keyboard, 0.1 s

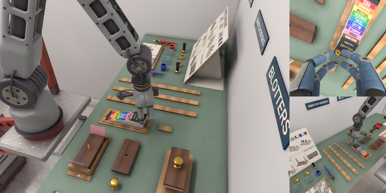R 3 591 574, 7 100 1, -16 0 99, 15, tips 18 -16 147, 18 15 146, -18 15 146, -18 -16 146. Base. Camera 1498, 0 65 76, 100 0 0

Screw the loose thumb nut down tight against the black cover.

> w1 q3 x1
